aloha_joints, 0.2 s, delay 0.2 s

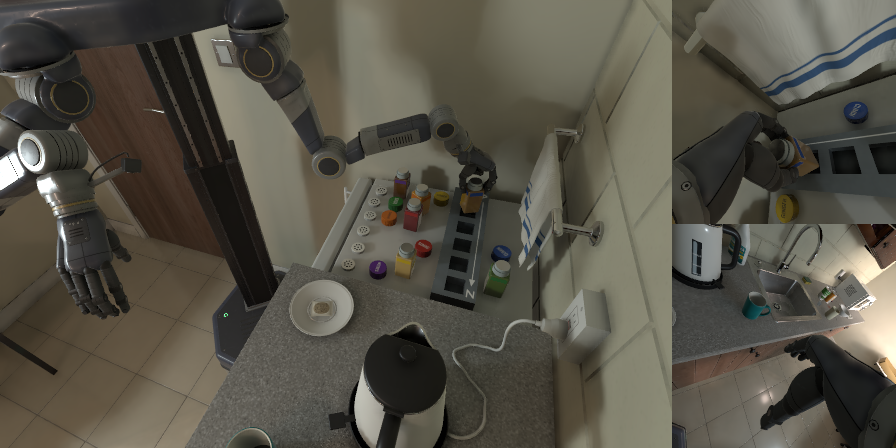R joints 52 63 -78 127 40 -97 59, 425 -158 302, 0 0 -100, 100 0 0, 96, tips 15 -12 123, 21 106 124, 4 106 125, -13 107 122, -28 104 102. L joints 65 28 3 77 -5 -68 7, 292 689 132, 0 0 -100, -28 -96 0, 39, tips 15 -19 124, 24 -73 125, 6 -73 125, -9 -40 59, -21 -39 54. Torso joints 748. Base. Camera 910 113 791, -68 18 -71, 32 94 -7
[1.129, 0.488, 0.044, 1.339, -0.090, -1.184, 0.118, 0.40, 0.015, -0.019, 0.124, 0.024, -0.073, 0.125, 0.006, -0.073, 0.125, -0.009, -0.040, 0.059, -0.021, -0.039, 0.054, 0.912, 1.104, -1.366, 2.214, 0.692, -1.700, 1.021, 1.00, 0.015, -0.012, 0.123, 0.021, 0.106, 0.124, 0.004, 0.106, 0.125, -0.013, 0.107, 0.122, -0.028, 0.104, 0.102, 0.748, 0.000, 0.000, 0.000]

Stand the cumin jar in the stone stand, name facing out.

[0.941, 0.598, 0.086, 1.193, -0.569, -1.403, 0.947, 0.25, 0.016, -0.040, 0.120, 0.023, -0.061, 0.123, 0.005, -0.062, 0.122, -0.010, -0.042, 0.056, -0.021, -0.040, 0.052, 0.913, 1.104, -1.366, 2.215, 0.693, -1.700, 1.021, 1.00, 0.015, -0.012, 0.123, 0.021, 0.106, 0.124, 0.004, 0.106, 0.125, -0.013, 0.107, 0.122, -0.028, 0.104, 0.102, 0.749, 0.000, 0.000, 0.000]
